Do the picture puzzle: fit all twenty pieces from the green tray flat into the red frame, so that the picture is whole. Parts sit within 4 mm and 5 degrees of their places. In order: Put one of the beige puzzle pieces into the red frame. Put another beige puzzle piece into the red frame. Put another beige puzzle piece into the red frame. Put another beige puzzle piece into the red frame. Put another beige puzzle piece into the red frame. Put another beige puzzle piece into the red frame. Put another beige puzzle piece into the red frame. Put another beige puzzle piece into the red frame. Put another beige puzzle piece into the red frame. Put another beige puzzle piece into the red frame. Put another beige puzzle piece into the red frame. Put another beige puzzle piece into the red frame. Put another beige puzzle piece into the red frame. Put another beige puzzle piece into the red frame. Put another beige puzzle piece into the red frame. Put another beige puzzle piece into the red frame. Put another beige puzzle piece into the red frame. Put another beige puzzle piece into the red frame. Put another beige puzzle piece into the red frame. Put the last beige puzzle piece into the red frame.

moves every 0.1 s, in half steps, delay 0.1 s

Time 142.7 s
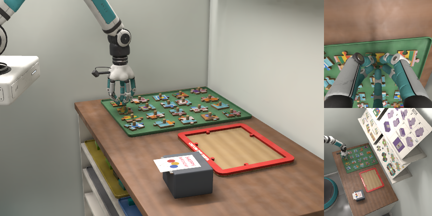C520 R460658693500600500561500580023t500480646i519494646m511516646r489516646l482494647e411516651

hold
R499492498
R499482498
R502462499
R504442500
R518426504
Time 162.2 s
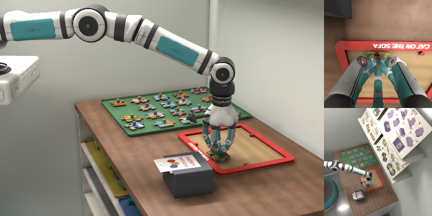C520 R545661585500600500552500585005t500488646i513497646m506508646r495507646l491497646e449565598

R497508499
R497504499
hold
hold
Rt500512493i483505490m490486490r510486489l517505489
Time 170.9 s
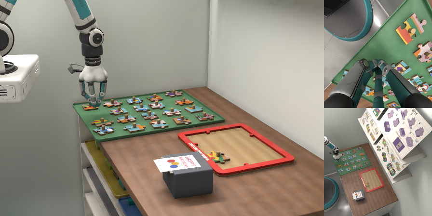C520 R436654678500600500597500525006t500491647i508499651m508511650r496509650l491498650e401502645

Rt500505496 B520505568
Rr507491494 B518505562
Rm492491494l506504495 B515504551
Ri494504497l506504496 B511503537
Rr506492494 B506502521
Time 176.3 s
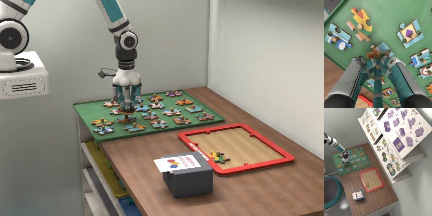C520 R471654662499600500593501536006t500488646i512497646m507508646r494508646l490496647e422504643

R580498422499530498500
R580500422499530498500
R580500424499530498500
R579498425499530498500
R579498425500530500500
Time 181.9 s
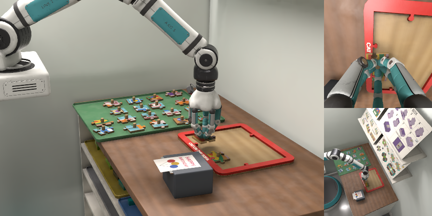C520 R535656602499600500587501450006t500489646i510497646m506508647r494509647l489496646e453532613

R517524485499508498500
R504518494
R499506498499502498500
hold
hold
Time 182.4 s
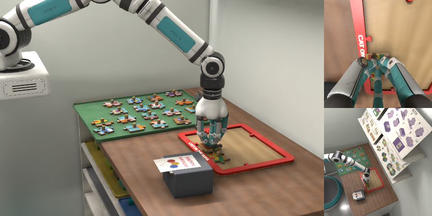C520 R539660598500600500584500446006t500489646i510497646m506508647r494509647l489496646e457539611

hold
R498500501500502500500
R499504503500506500500
R499508503500506500500
R498510501
R497510499
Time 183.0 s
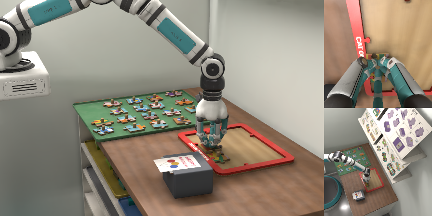C520 R539662599500600500582500443006t500489646i510497646m506508647r494509647l489496646e457540611

R497508499
R497506499
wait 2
Ri478507484m486480483r514480483l522507484
Rt500508495i489504493m493490493r507490493l511503493
Rt500499500i500501500m500499500r500499500l500500501
R498500501i501500500m500501500r500501500l499500500
Rr500501500
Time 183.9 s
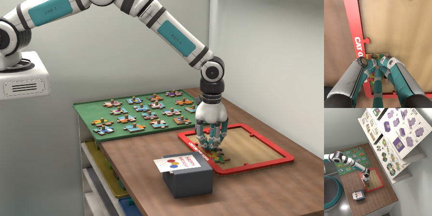C520 R539663598500600500582500443008t500487647i511496647m507509647r493510647l487496647e458541611

Rt500500499i500500499m500501499r500500499l500500499
Rt500499499i501500499m501501499r499501499l499500499
R497498499t500495499i505498499m504505499r497504499l495498499
R497494499t500492500i507498500m506508500r495507500l492497500
R500486500t500494500m505507500r496506500l494498500
R498478501m502503501r498503501l498499501
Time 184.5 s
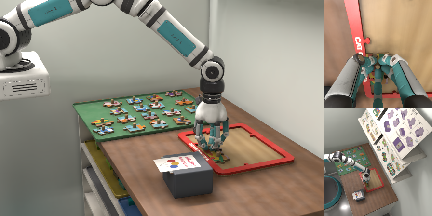C520 R539663598500600500582500443022t500481646i516495646m511515646r489515646l482494646e457541611

R497468513
R494460532r500499500
R490464561t500501501
R486478588
R484490602
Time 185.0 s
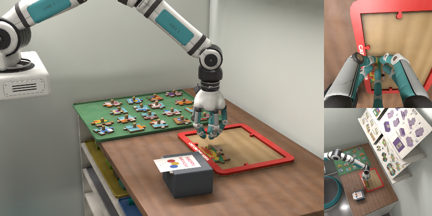C520 R538655608500600500582500443025t500480647i519494647m512517647r488516647l481494647e455535614

R486496606500498500500
R483498605
R483498605
R483498605
R484498606502498499500
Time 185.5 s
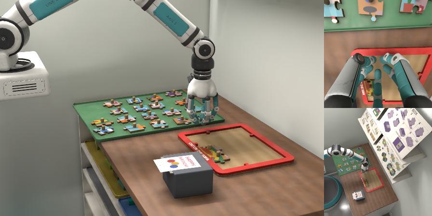C520 R534655636500600499583500444024t500481647i519494647m512517647r488516647l481494647e453531628

R483498605
R485498604
R485498604
R485498604
R485498604501498502500
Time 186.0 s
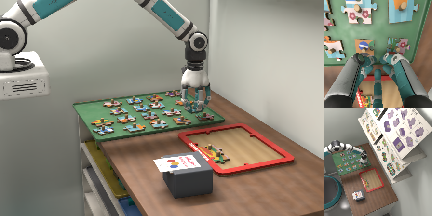C520 R530655664500600499583500444024t500481647i519494647m512517647r488516647l481494647e451531641

R483498605
R485498604502498499500
R485498604
R485498604
R485498604
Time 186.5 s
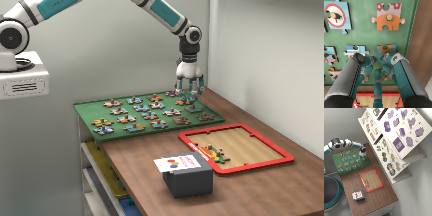C520 R526655693500600500584500445024t500481647i519494647m512517647r488516647l481494647e449536655

R485502595
R487506582
R490510561502498499500
R494514537
R496512515
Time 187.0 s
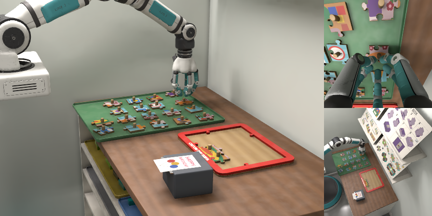C520 R523657715500600500584500446024t500481647i519494647m512517647r488516647l481494647e447544666

hold
R499498498
hold
Rt500501500m499499500l501501500
R499512498t500505500i496501500m497496500r503497500l504502500
R497534499t500506500i495501500m497495500r503496500l506502500
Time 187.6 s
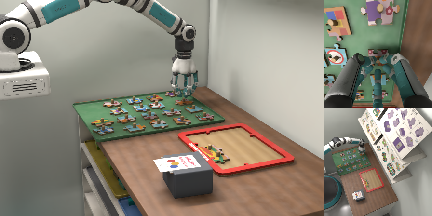C520 R523658716500600500584500446023t500481647i519494647m511516647r488516647l481494647e448546668

R497536499t500506500m496495500r503496500l506502500
R499516498500500500500t500506500i495502500m496495500r503495500l506502500
Rt500506500i495502500m496495499r503496500l506502499
R498496496t500503499i495502500r504495500l506502499
Rt500501499i494502500m499499499r501498500l502500499
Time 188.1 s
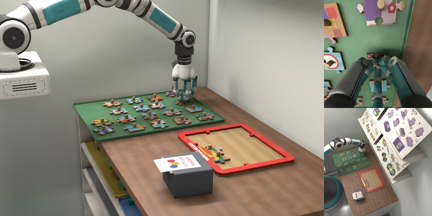C520 R523664717500600500584500446010t500488648i513496647m508511648r492511648l488496648e449550668

Rt500507497i494502497m495493496r504494496l507502496
R499494498t500513493i485505490m490486490r509487490l516505490
R499488498t500519489i478507483m485479483r515480483l524508483
R502472490500496500500t500520487i476508482m484478481r516479482l525508481
R504456480500488500500l525508482
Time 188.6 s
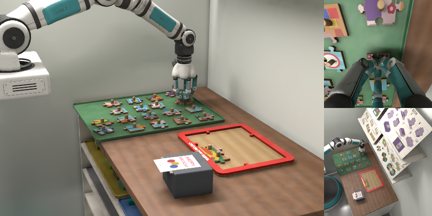C520 R523662716500600500584500446007t500490647i510497647m507510647r493510647l490497647e448549668

R510456453500476500500i477507483
R518466419500466500500
R525482398500462500500
R527492393500460500500
R525498394500460500500
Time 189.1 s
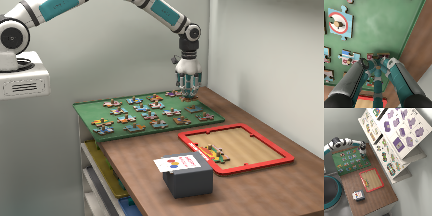C520 R528654698500600500596500471006t500491647i510497647m507510647r493510647l490497647e449540660

R525496394500462500500
R525498394498462501500
R527498393498460501500
R524498392500460500500
R524496392500460500500
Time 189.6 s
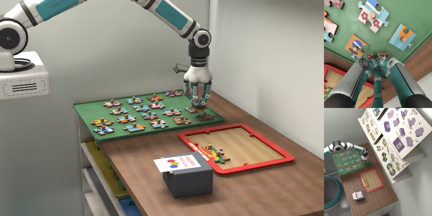C520 R535654670500600500600500507006t500491647i510497647m507510647r493510647l490497647e452537647

R527498393500460500500
R527500393500460500500
R525498394499460498500
R525496394497460499500
R525498394498462501500
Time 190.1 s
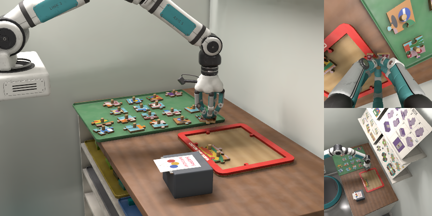C520 R542654642500600500590500543006t500491647i510497647m507510647r493510647l490497647e456537633

R526498395500462500500
R526500395500460500500
R525498394499460498500
R522506402499462498500
R520512419499466498500
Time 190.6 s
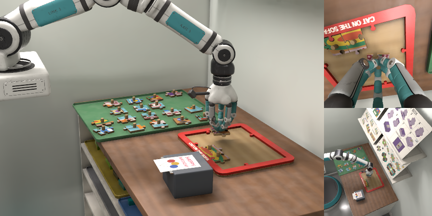C520 R549654613500600500569500572006t500491647i510497647m507510647r493510647l490497647e459543619

R513522445500474500500
R504524473500482500500
R501518493499490498500
hold
hold
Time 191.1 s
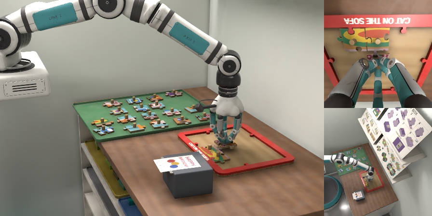C520 R552660603500600500554500584006t500491647i510497647m507510647r493510647l490497647e462551613

R497498499
R497500499
R496504500
R496508500
R497512499
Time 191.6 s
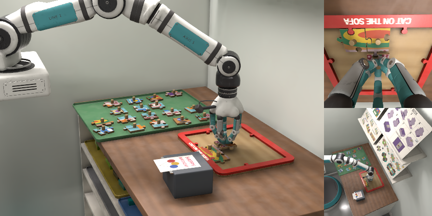C520 R552661603500600500555500584006t500491647i510497647m507510647r493510647l490497647e462551613

R497510499
R497508499
R500504500500502500500
R500502500
hold
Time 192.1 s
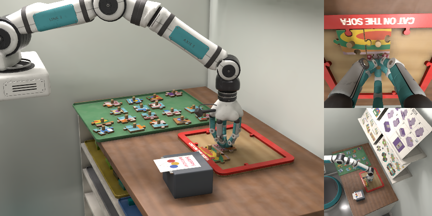C520 R552664603500600500555500583006t500491647i510497647m507510647r493510647l490497647e462552613

hold
Rt500513492i483505489m489484488r511485489l518505489
Rt500504498i495502497m496495497r503495497l505502497
R497500499t500499500i500499500m500501500r500501500l499500500
Rr500501500
Rt500500499i500500499m500501499r500501499
Rt500500499i501500499m501500499r500500499l500500499
R498500501t500497499i503499499m502502499r498502499l497499499
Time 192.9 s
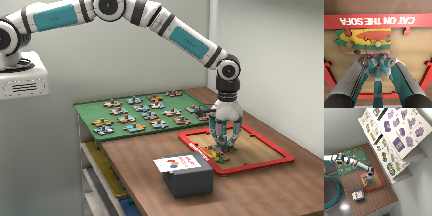C520 R552664603500600500555500583011t500488647i512496647m508512647r492512647l488497647e462553613

R498496501t500493499i507498499m504505499r496505499l493497499
R498490501t500492500i507497500m505507500r494508500l492497500
R497482499i505498500m503504500r497504500l495498500
R496474504500498500500m501501500r499501500
R493464521500492500500r501499500
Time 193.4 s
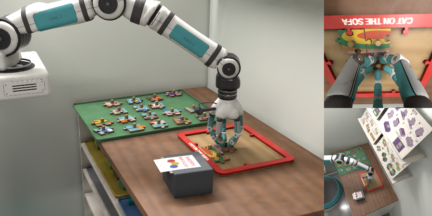C520 R552661603500600500555500583026t500480647i519494646m512517646r487517646l481494646e462552613

R487460545500484500500
R479470573500474500500
R471484595500468500500
R469494607500466500500
R469496607500466500500i499500500
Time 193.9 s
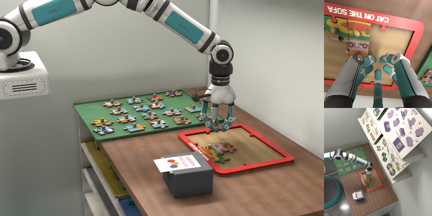C520 R547655621500600500537500593025t500480647i519494646m512517646r488516646l481494646e459542620

R468498606500466500500
R470498605500464500500
R468498606501464502500
R470498605501466502500
R470498605500466500500
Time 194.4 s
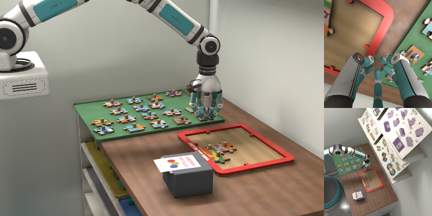C520 R539655649500600500505500600025t500480647i519494646m512517646r488516646l481494646e455536634

R470500605500466500500
R470498605502466499500
R470498605502466499500
R470498605501466502500
R471498604501466502500
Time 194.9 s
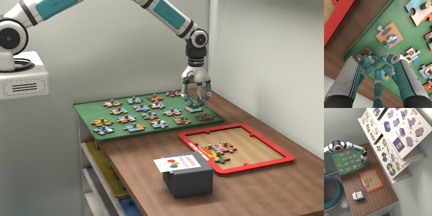C520 R531655678500600499473501596025t500480647i519494646m512517646r488516646l481494646e451535648

R471498604502464499500
R470496605502464499500
R470498605500466500500
R470498605500466500500
R469498603503466501500
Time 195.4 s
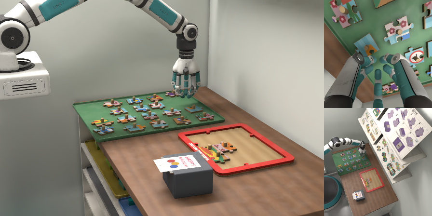C520 R524655707500600499444501583025t500480647i519494646m512517646r488516646l481494646e448539661

R471498602503466501500
R471498602500466500500
R471500602500466500500
R475502589502468499500
R479508571502472499500
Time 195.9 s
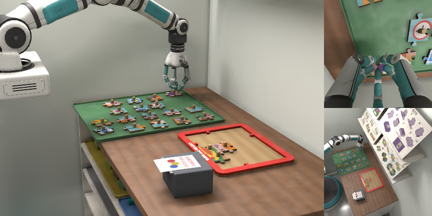C520 R516655735500600499421500561025t500480647i519494646m512517646r488516646l481494646e444549675

R485512546502480499500
R490514525503488501500
R497506508
R498500501
hold
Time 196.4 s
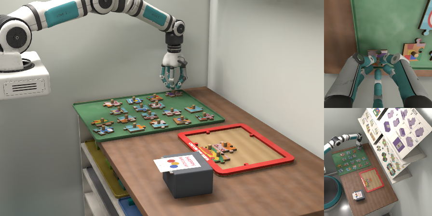C520 R513658744500600500413500550025t500480647i519494646m512517646r488516646l481494646e443558680

hold
R499522498t500502500i499500500m499499500r501499500l501500500
R499540498t500505500i496501500m497497500r503496500l504501500
R498532496t500505500m498497500
Rt500505500i496502500m497496500r503496500l504501500
R498496496t500505500i496502500m497496500r503496500l504502500
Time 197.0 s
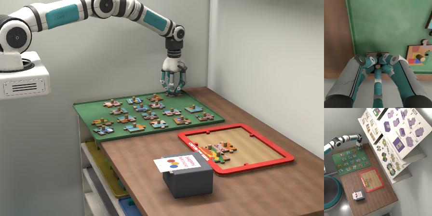C520 R513664744500600500414500550018t500484647i516494646m510515646r490514647l483494646e443562681

Rt500505500i496502500m497496500r503496500l504502500
Rt500505500i496501500m497496500r503496500l505502500
R499496498t500501499i495501500m497496500r500499499l505501500
R499492498t500500499i495501500m500500499r500500499l505501500
R500484496500502500500t500507497i494502496m496494496r505493496l506502496
